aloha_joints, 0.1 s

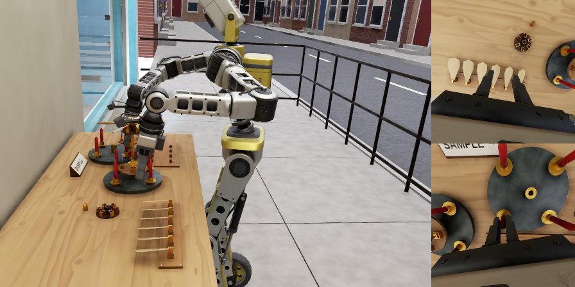R joints 76 -6 -99 75 -112 73 59, 429 123 82, 19 9 -98, 44 -90 0, 12. L joints 109 124 -106 108 -99 81 -4, 223 581 171, 21 4 -98, 18 -98 -1, 40. Torso joints 464. Base. Camera -89 1555 610, 10 -94 -33, -99 -13 5
[1.898, 2.173, -1.849, 1.891, -1.736, 1.412, -0.078, 0.36, 1.330, -0.096, -1.731, 1.313, -1.959, 1.270, 1.037, 0.11, 0.464, 0.000, 0.000, 0.000]

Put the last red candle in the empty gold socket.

[1.898, 2.173, -1.848, 1.891, -1.736, 1.413, -0.078, 0.36, 1.330, -0.097, -1.731, 1.313, -1.959, 1.270, 1.037, 0.22, 0.464, 0.000, 0.000, 0.000]
